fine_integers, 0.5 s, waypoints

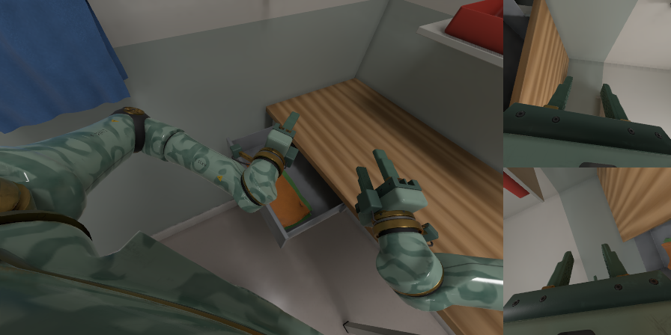R 489 -92 972, 93 37 -3, -8 12 -99, 49. L 530 104 970, 100 -2 -4, 4 -13 99, 49. Base. Head 26 54. Camera 156 32 1303, 52 25 -81, 44 -90 0
48879,-9168,97221,-13053,10290,-8087,4932,52981,10356,96996,13423,11641,12674,4942,0,0,0,4504,9494

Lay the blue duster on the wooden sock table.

49062,-10852,98981,-9953,8459,-12129,5232,51577,10614,98800,9556,9244,13303,5242,-3,0,-1,4512,9486
